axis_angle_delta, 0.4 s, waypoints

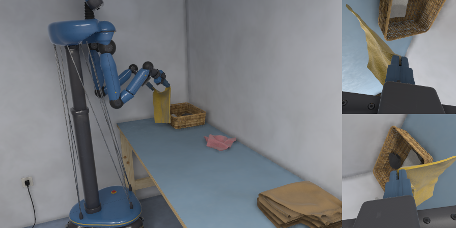R 498 -189 385, 70 19 -69, -50 -56 -66, 3. L 472 55 322, 56 -38 -74, 80 1 60, 3. Base. Camera -343 -2194 788, 38 88 -28, 91 -41 -5

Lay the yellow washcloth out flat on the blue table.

right position: -0.4 0.6 -1.5; rotation: 0.74 0.25 -0.63 16.6; gripper: 0.0
left position: 1.0 1.8 0.7; rotation: 0.86 -0.13 0.50 7.6; gripper: 0.0
base: 0.0 0.0 0.0
